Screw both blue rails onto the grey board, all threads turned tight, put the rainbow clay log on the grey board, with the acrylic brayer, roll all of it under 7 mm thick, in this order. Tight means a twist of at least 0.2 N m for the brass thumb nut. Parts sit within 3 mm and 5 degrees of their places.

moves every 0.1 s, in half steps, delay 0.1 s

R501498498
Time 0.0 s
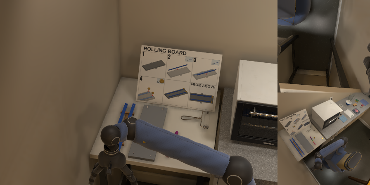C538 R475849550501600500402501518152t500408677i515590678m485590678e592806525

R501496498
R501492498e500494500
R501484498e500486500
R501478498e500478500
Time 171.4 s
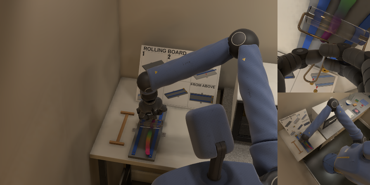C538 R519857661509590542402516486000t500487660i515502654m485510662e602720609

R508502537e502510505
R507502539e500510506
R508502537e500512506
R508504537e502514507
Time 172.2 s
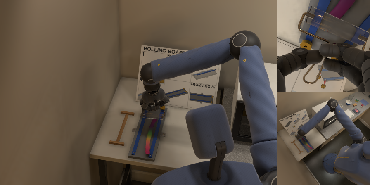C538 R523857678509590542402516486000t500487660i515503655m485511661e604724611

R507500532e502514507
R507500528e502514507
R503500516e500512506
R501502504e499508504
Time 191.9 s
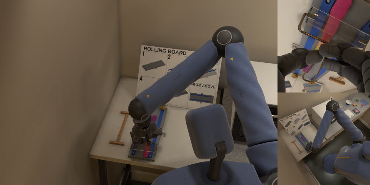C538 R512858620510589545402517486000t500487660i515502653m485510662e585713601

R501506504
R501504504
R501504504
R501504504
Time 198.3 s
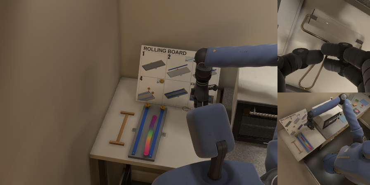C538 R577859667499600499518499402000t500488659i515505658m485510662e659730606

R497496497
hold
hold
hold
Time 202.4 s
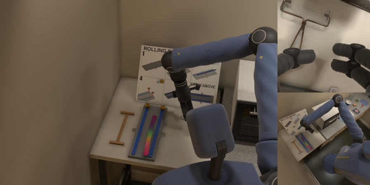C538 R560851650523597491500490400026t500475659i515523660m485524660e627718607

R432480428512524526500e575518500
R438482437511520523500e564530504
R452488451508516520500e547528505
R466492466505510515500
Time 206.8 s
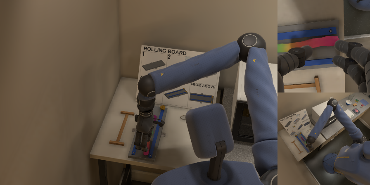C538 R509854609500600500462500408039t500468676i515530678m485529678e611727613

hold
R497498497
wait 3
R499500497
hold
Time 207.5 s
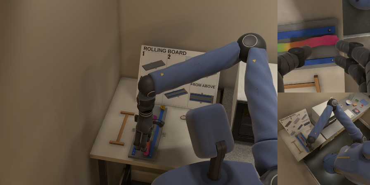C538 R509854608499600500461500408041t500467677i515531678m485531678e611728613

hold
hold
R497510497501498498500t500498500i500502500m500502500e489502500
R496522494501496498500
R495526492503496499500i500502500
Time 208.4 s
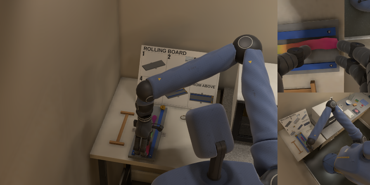C538 R509860607501600501464501407045t500465677i515533678m485533678e607730614

R499508497
R499510497
R498510499
hold
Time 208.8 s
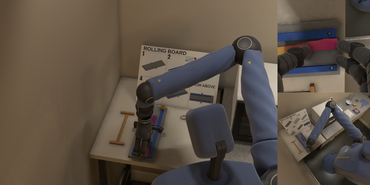C538 R509862607501600501464501407045t500465677i515533678m485533678e607732615

hold
hold
R499502497497502501500m500499500
R498502499497504501500t500503499i500497499m500497499
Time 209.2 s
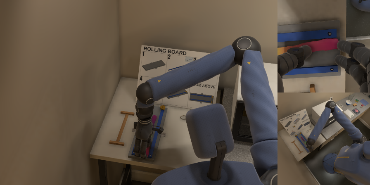C538 R509863608500600501464501407045t500466676i515533678m485533678e607732615

R499502502497504501500t500504499m500496499
R499502502499504502500
R499500502500504500500
R499500502500504500500i500497500
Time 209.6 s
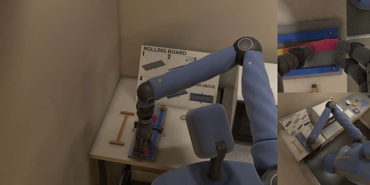C538 R509863608500600500461500408040t500469675i515532677m485529677e608733615

R497502501498504499500t500502500
Rm500499500
hold
hold
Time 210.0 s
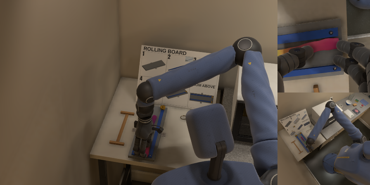C538 R509863609500600500459500409038t500470675i515532678m485528677e608733615

R500500500t500504500i500495499m500497500
R500500500502500501500t500507499i500492499m500495499
Rt500508499m500495499
Rt500507498i500492498m500495499
R499500497t500507498i500492498m500496499
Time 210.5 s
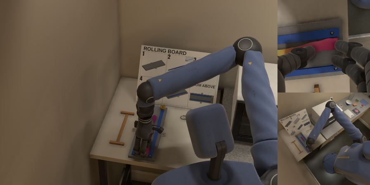C538 R509863609500600501459501409029t500474675i515528677m485523676e608733615

Rt500506499i500493499m500497500
Rt500504499i500495499
Rt500502500i500496500m500500501
Rt500501501i500497500m500501501
Rt500500501i500498500m500502501
R499500497t500500501
R499494497t500497500i500501500m500504500
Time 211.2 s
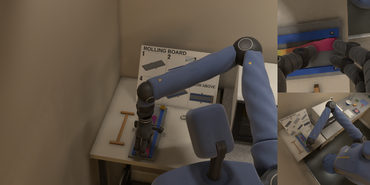C538 R509863609500600501459501409025t500476676i515526678m485522677e608733615

R499486497t500493501i500504501m500508501
R495476496498496499500t500491501i500507501m500510501
R492466493498494499500t500493501e499478491
R489462490500494500500i500504500e498474489
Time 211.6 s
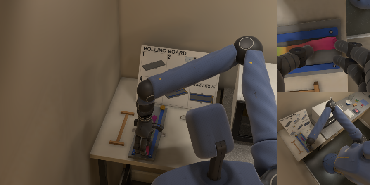C538 R508859609500600500462500408041t500467677i515531678m485531678e608730614

R489464490500494500500t500498500
R493478495
hold
hold
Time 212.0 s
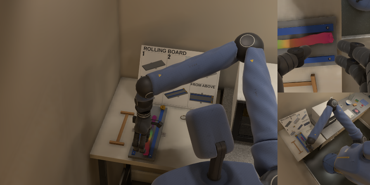C538 R507854608500600500464500407045t500466677i515533678m485533678e608727612

R497498497
hold
hold
hold
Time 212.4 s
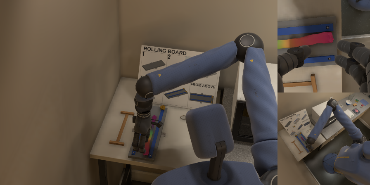C538 R507854608500600500464500407045t500465677i515533678m485533678e608727612

R499498497
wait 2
R500504500500504500500t500509500i500491500m500491500
R502510501500508500500t500502500i500498500m500498500
R506514502500510500500t500505499i500496499m500496499
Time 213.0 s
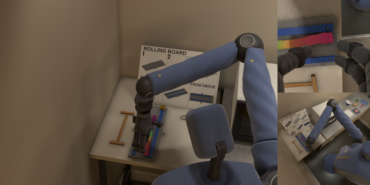C538 R507855608500600500461500408035t500470677i515528678m485528678e608728613

R506514502500510500500t500505500i500494500m500494500
R503514503502508501500t500505500i500495500m500495500
R501514503503508499500t500504500i500495500m500495500
R502512501i500498500m500498500
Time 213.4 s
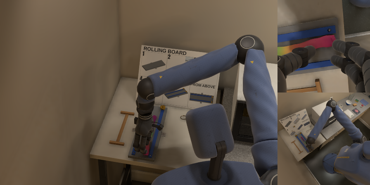C538 R509859609500600500456500410026t500475676i515524678m485523678e609731614

R501512498500502500500t500504499i500496499m500496499
R499512497t500501500i500499500m500499500
R499512497t500503499i500497499m500497499
R498510495t500501500i500499500m500499500
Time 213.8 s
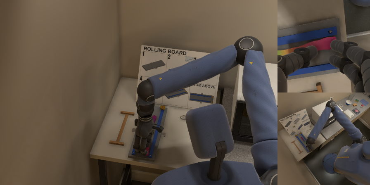C538 R509861609500600500455500411022t500477676i515521678m485521678e609732615

R496508492t500503499i500497499m500497499
R496504488t500499501i500501501m500501501
R494500483
R492500480t500499501i500503502
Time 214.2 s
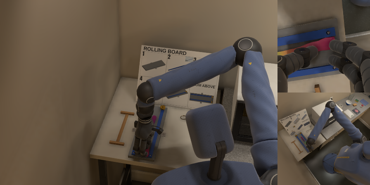C538 R508863607500600500455500411020t500477677i515519677m485520678e608734615

R493502478i500503501m500501500e490500498
R493502478i500504501
R493500478
R493502478t500501500i500504501
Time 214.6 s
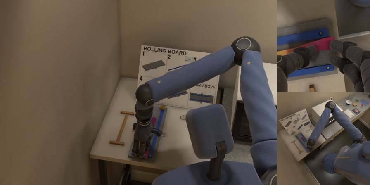C538 R507863604500600501455501411022t500476677i515520678m485521678e606733615

R493502478
R493500478t500502500
R495500479
Ri500502501
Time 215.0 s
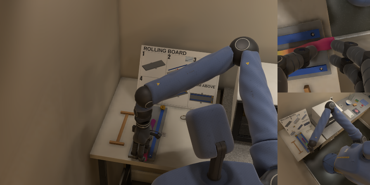C538 R506863601500600501455501411022t500477677i515522678m485521678e605733615

R496502492
hold
Rt500501499i500501500
R499500496500500500500
R498502493507500498500i500501500
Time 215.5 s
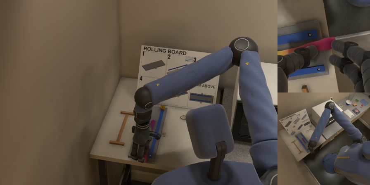C538 R506863600500600501455501411022t500477676i515523678m485521678e604733615

R496502492517500495500i500500501
R495504490521500495500i500499500
R495504490523500496500
R498504493521500495500
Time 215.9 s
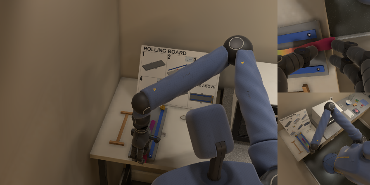C538 R506864599503599514455514412022t500477676i515522678m485521678e596729612

R498502495517500495500
R499502496511500498500i500499500
R499500497503500499500t500500501
R499496502489500502500e528508510
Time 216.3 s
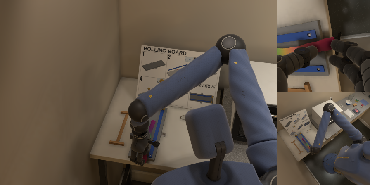C538 R506864598505597522455522413022t500477676i515522678m485521678e591727610

R501494504476500506500
R502492505470500506500
R502490507469500508500i500499499
R500486506469500508500
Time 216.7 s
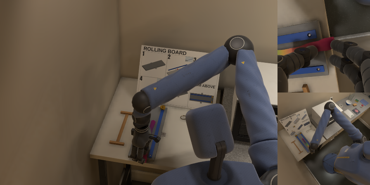C538 R506862599501600503455503411021t500478677i515521678m485521678e603732614

R501484504470500506500
R501486504475500504500i500501500
R499492504480500503500
R497496501488500504500
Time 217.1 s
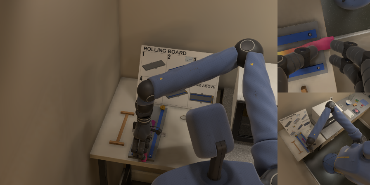C538 R506860600497599485455485412021t500477677i515521678m485521678e611737617

hold
hold
hold
R496504492512500496500e481482493
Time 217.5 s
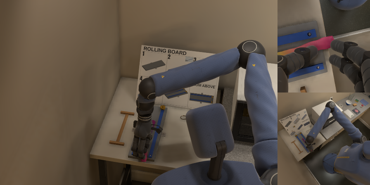C538 R506860600496598483455483412021t500477677i515521678m485521678e613738617

R497510490524500494500
R495510490526500493500
R497508490524500494500
R496506492525500494500
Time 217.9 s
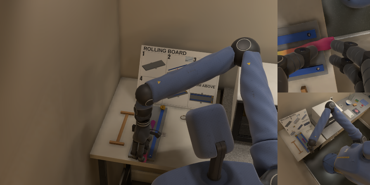C538 R506862599500600497455497411021t500477677i515521678m485521678e606734615

R497504490530500494500t500500499
R495506490532500493500
R495506490535500492500t500499500e417468472
R495506490531500492500t500499500e414456462
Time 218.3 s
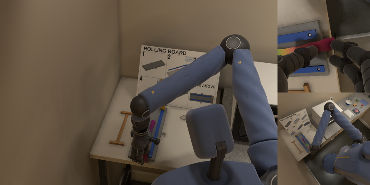C538 R506864599505598522455521413021t500478676i515522678m485521678e590726610

R499504491524500494500e429464466
R499500496514500497500i500500501e460484481
R500500500503500499500
R501496504483500505500
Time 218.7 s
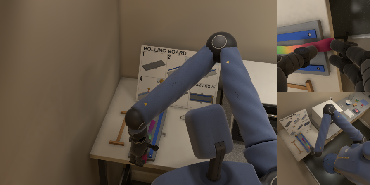C538 R506864598508595532456532416022t500477676i515521678m485521678e581721605

R502492507467500509500
R505486510458500510500
R503484510455500511500
R500482506461500509500e586538527
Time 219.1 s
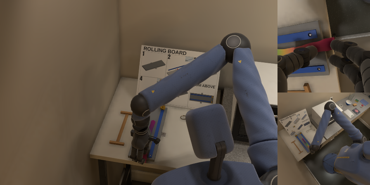C538 R506862599501600506454506411022t500477676i515521679m485521678e600728612

R500484506468500507500e561530518
R498486506475500506500e546526515
R499492504479500505500e536528513
R500496500486500503500e523520508
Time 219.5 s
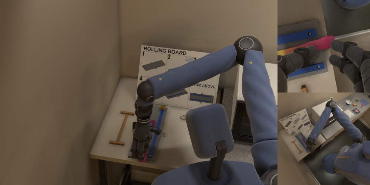C538 R506860600497599486455486412022t500477676i515521679m485521678e610733615

hold
hold
hold
R497504497507498498500
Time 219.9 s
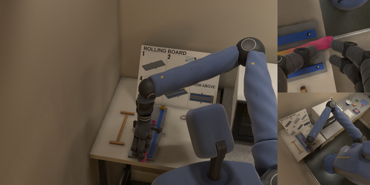C538 R506860600496599484455484412022t500477676i515521679m485521678e611734616

R497508497511498498500
R498508495513500498500
R498506495511500498500t500497501i500504500m500504500
hold
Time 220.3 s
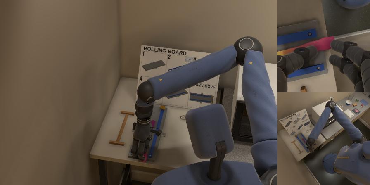C538 R506862600497600491455491411022t500477676i515521679m485521678e609733615

R498500499t500497500m500503500
R499500504503500499500
R500500506t500498500
R499498504503500499500t500498500
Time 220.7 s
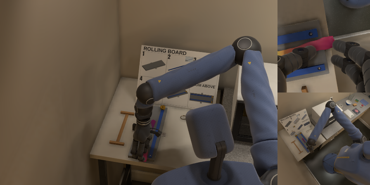C538 R506862601499600493455493411028t500475676i515525679m485525678e607732615

hold
Rt500498501
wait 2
Rt500499500
R498500499
hold
R501500498
hold
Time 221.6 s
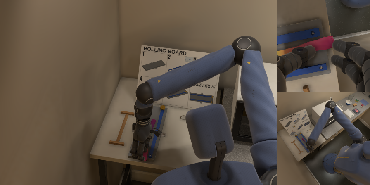C538 R506862601499600494455494411029t500474676i515525679m485525678e607732614

hold
hold
R497500501497502501500t500501500i500497499m500498500
R499500504495502502500t500504499i500495499m500496499
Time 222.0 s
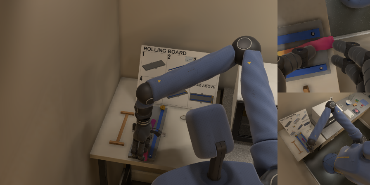C538 R506862602499600493455494411028t500474676i515525678m485525678e607732615

R500500500502500501500t500501500i500498500m500499500
R498502495511500498500t500503499i500497499m500497499
R495502492521500495500t500499501i500501500m500501500
R495504490525500494500
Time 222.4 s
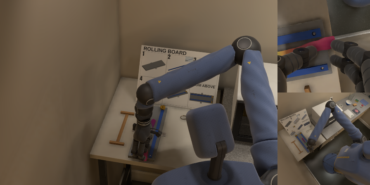C538 R506863602500600500455500411023t500476676i515521678m485522678e604730614

R495504490527500495500
R496504492525500494500t500499501e449476483
R498504495519500494500i500502501
R498502495512500496500
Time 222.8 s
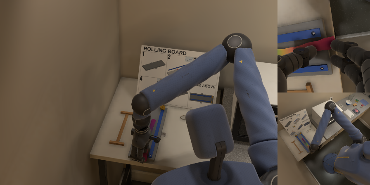C538 R506864601503599517455517412024t500476677i515522678m485523678e594725610

hold
R500500500500500500500i500502501
R501498503488500504500
R501494504475500506500i500502501
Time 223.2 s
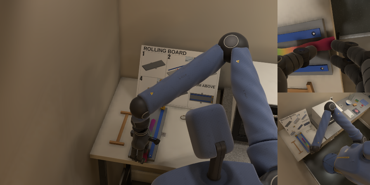C538 R506863601503599516455516412024t500476677i515522678m485523678e595726610

R501492509466500507500
R501492509462500510500t500498500i500502500e572542524
R501492509461500509500e568544523
R501492509463500508500i500500499e558546521
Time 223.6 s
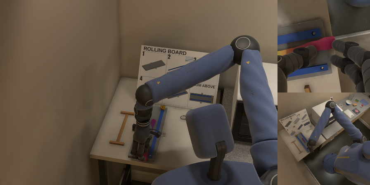C538 R506862602499600495455495411025t500476677i515524678m485523678e605731614

R500496506476500506500i500499500e538534514
Rt500499501
R499500497497500501500i500499500
R497500497
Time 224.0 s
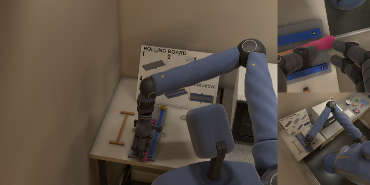C538 R507861603495598481455481413025t500476677i515523678m485523678e613736616

hold
R499500502
R499500504
R499500508498500499500
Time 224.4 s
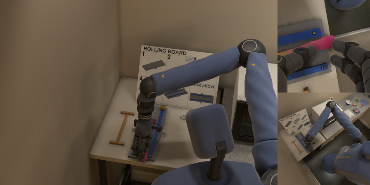C538 R507861603495598481455481413024t500476677i515523678m485523678e613736616

R500500513t500497501
R500500517
R501500520
R501500522
